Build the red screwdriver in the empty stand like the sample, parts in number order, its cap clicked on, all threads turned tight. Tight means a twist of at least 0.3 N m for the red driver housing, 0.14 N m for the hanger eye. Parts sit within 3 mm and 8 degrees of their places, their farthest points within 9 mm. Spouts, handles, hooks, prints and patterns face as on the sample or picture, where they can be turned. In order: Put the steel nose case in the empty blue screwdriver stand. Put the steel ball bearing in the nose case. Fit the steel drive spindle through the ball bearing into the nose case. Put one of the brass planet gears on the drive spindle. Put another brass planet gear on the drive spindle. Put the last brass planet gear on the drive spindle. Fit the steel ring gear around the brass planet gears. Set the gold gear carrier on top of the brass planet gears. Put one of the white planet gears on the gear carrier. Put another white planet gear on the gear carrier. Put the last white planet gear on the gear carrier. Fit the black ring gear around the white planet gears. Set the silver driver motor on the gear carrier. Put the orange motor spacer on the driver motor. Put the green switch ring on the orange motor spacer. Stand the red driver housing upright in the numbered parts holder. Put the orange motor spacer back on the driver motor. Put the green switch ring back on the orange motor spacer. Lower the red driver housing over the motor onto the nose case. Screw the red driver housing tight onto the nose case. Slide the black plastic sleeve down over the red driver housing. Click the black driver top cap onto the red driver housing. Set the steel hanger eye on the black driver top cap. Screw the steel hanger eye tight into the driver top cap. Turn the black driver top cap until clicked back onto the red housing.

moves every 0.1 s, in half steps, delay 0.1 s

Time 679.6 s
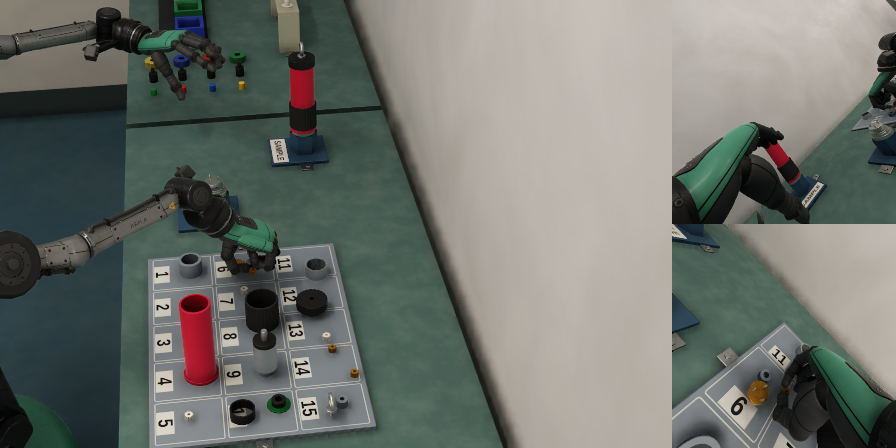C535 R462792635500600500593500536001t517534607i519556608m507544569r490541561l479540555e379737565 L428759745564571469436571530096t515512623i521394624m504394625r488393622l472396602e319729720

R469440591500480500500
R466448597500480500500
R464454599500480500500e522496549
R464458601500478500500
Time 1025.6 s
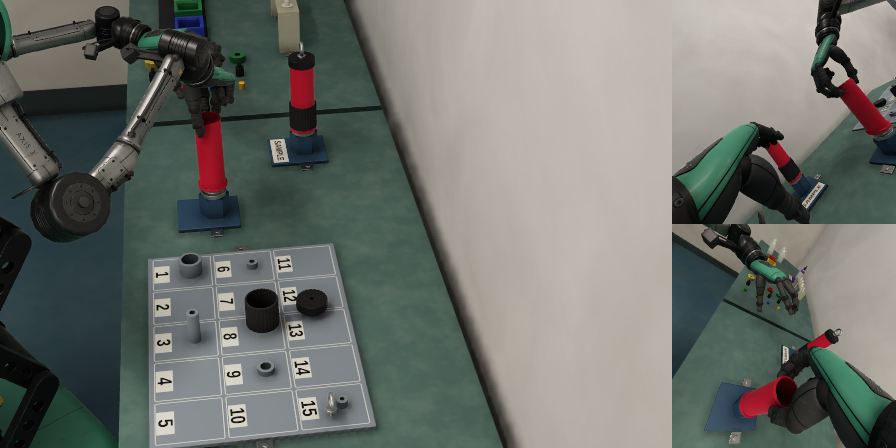C535 R440749685502600501521499598039t515518624i523571625m506574625r490543556l478541551e400732592 L428759745564571469436571530096t515512623i521394624m504394625r488393622l472396602e313734727

hold
R500502500
R500504498
R500504498
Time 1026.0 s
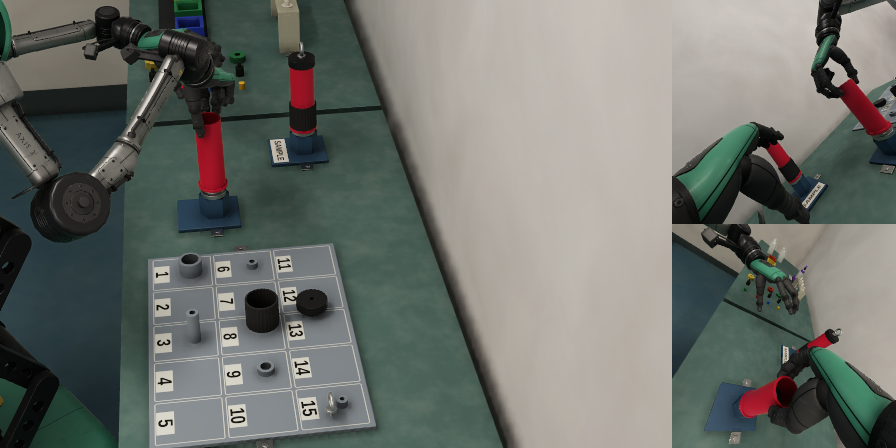C535 R440749685502600501521499598039t515518624i523571625m506574625r490543556l478541551e400732592 L428759745564571469436571530096t515512623i521394624m504394625r488393622l472396602e313734727

R500504500
R500502500
hold
hold
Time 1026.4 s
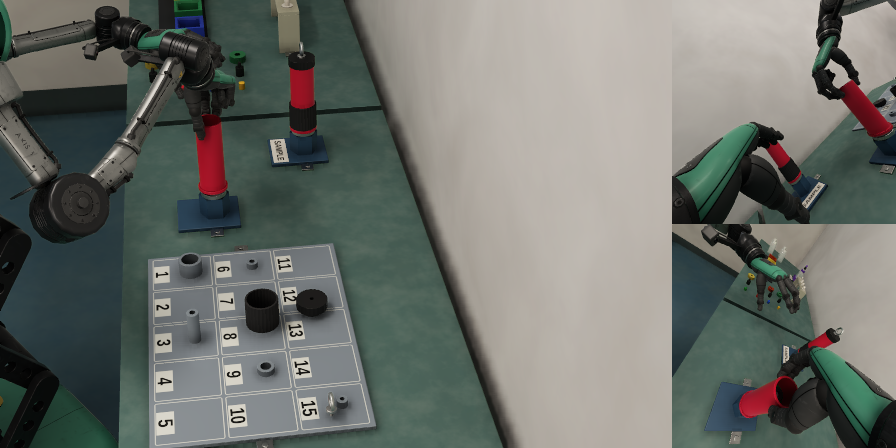C535 R440750685502600501521499598039t515519624i523571625m506574625r490543556l478541551e399732591 L428759745564571469436571530096t515512623i521394624m504394625r488393622l472396602e313734727

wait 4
R498496498
hold
hold
R500498500
hold
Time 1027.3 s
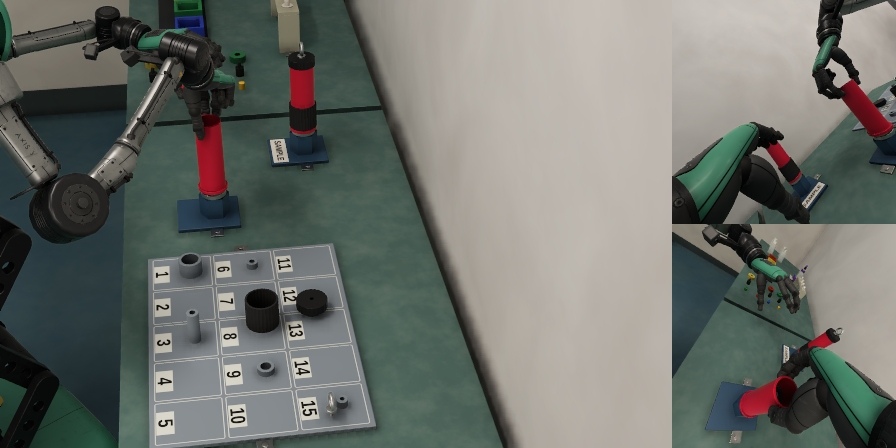C535 R440750685502600501521499598039t515518624i523571625m506574625r490543556l478541551e399732591 L428759745564571469436571530096t515512623i521394624m504394625r488393622l472396602e313734727

hold
R500502500
R500504500
hold
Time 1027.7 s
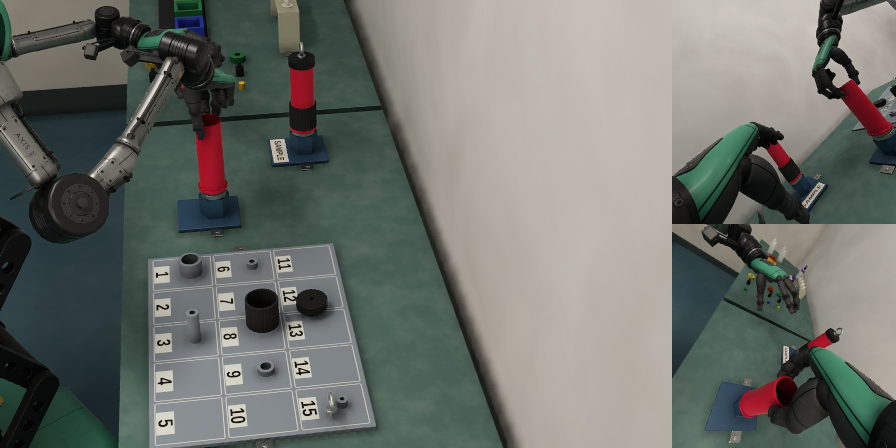C535 R440750685503600501522499598039t515518624i523571625m506574625r490543556l478541551e399732591 L428759745564571469436571530096t515512623i521394624m504394625r488393622l472396602e313734727

hold
R500502500
hold
hold
R500502500500544500500e474520511
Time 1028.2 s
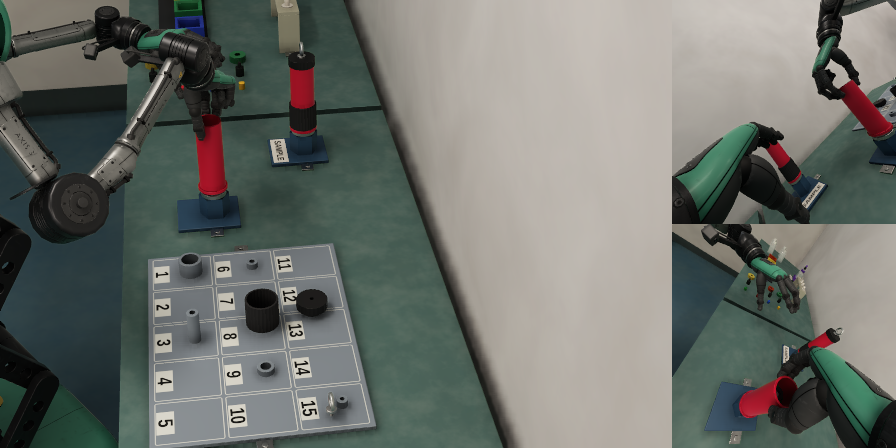C535 R440750685503600501521499598039t515519624i523571625m506574625r490543556l478541551e399732591 L428759745564571469436571530096t515512623i521394624m504394625r488393622l472396602e313734727

R500502502500586500500
R498502502500600498500
R500502502500586498500
R500500500500562500500
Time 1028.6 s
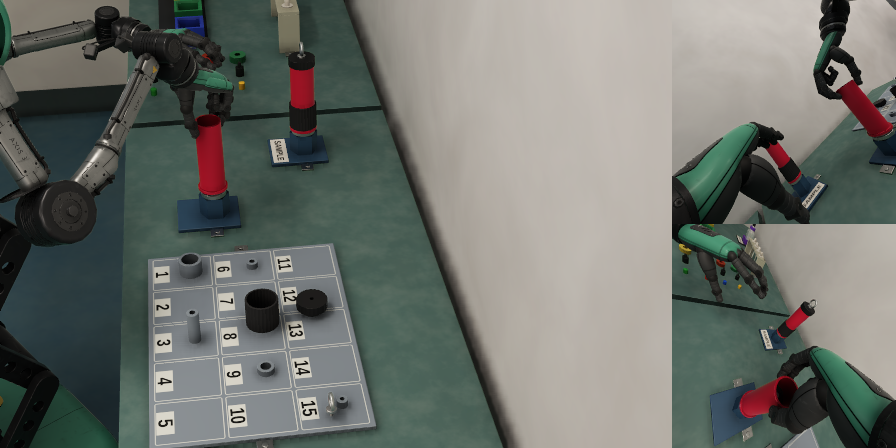C535 R440750685503600500568498574039t514519624i523571625m506574625r490543556l478541551e393737595 L428759745564571469436571530096t515512623i521394624m504394625r488393622l472396602e313734727

R500500500500538500500
R500502500498518500500
hold
hold
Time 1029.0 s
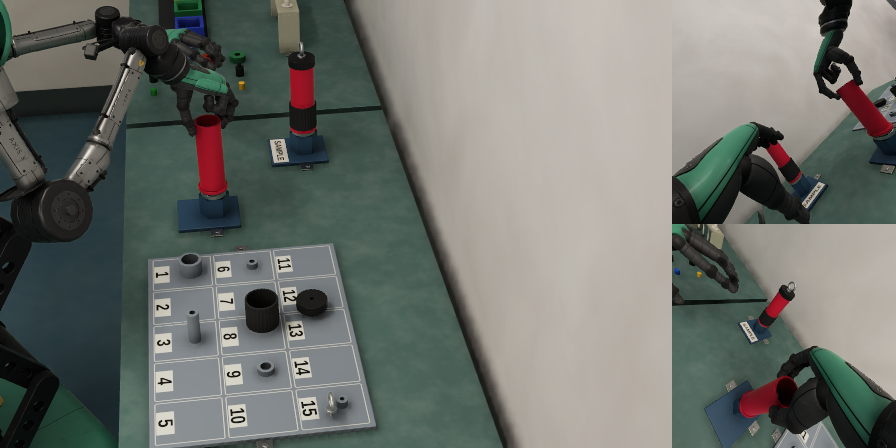C535 R440750685502600499583499555039t514519624i523571625m506574625r490543556l478541551e390740601 L428759745564571469436571530096t515512623i521394624m504394625r488393622l472396602e313734727

R500502500500524500500
R502502502500548500500
R500502502500562500500
R500502502500564498500
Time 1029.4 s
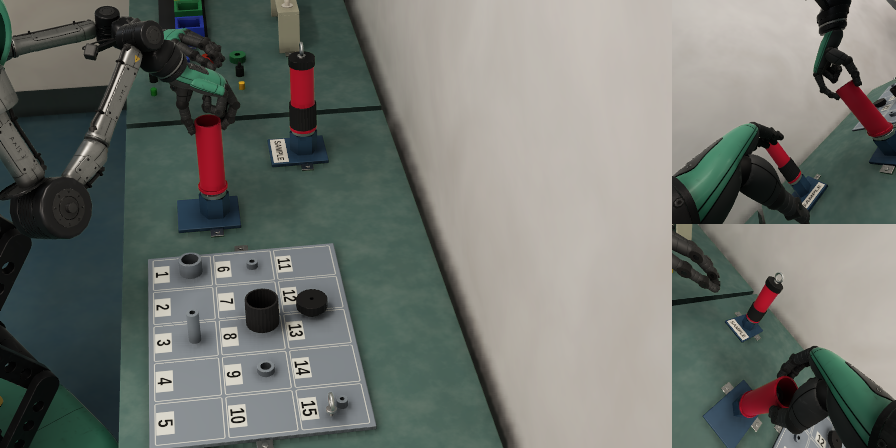C535 R441750686502600499593499537039t514519624i523571625m507574625r490543556l478541551e389741605 L428759745564571469436571530096t515512623i521394624m504394625r488393622l472396602e313734727

R500500502498570498500
R502500500498572500500
R502502500500558500500
R500502502500536500500
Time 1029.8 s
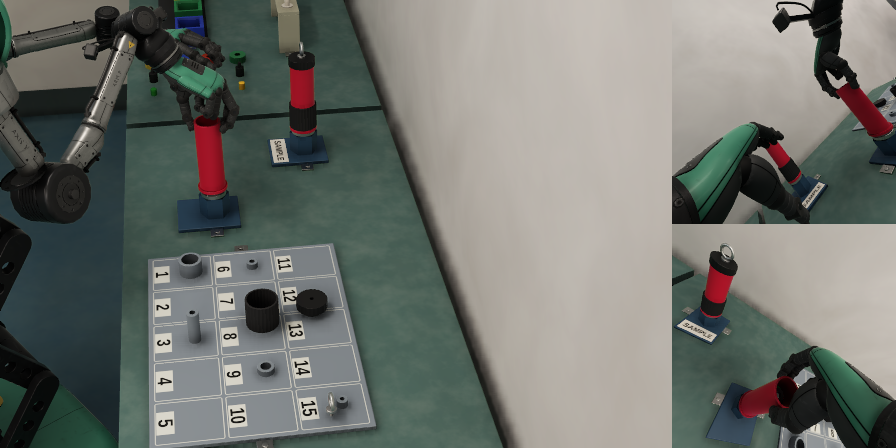C535 R441750686501600498599499490039t514519624i523571625m507574625r490543556l478541551e386742618 L428759745564571469436571530096t515512623i521394624m504394625r488393622l472396602e313734727

R498500500500516500500
R498500500498506500500
Rt503520496i499491498m499488496
R500500500500500500500
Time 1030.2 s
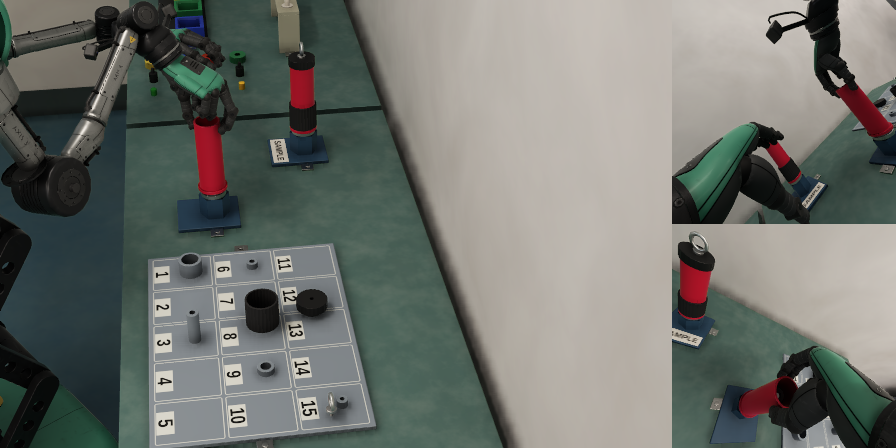C535 R441750686501600497598498478039t514519624i523571625m506574625r490543556l478541551e385742623 L428759745564571469436571530096t515512623i521394624m504394625r488393622l472396602e313734727

R500500500500504500500
R502500500500524500500
R504500502500546500500e468498563
R504500500500560500500e437494592
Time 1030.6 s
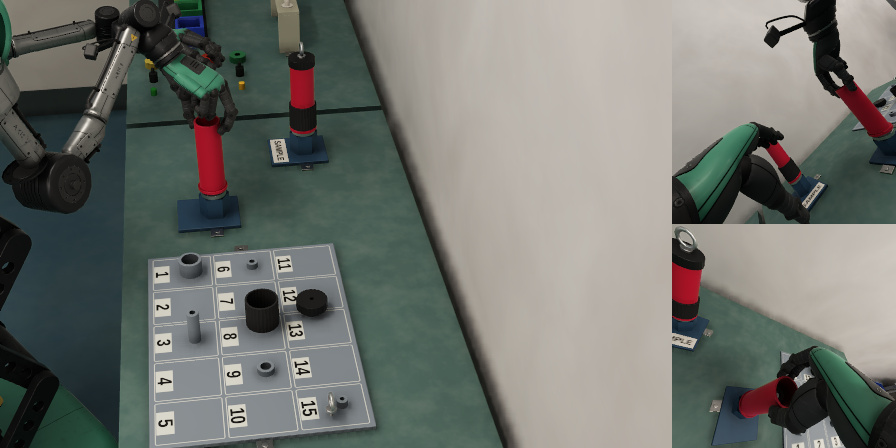C535 R441750686501600497595499468039t515519624i524571625m506574625r490543556l478541551e385742625 L428759745564571469436571530096t515512623i521394624m504394625r488393622l472396602e313734727

R502500500500564498500e426484605
R500500500500558498500e437474592
R500500500498536498500
hold
